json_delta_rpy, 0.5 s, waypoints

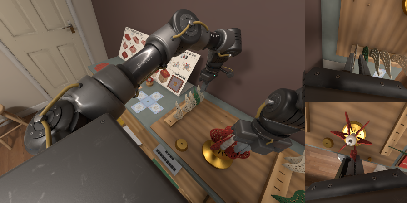R 421 -31 202, 0 0 -100, 47 -88 0, 1. L 679 228 153, 0 0 -100, -100 3 0, 16. Base. Camera 106 58 594, 48 50 -72, 72 -69 0

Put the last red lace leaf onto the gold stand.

{"right": {"position": {"x": 0.9, "y": -0.1, "z": -25.1}, "grip": 0.00}, "left": {"position": {"x": 0.0, "y": -0.1, "z": -37.3}}}
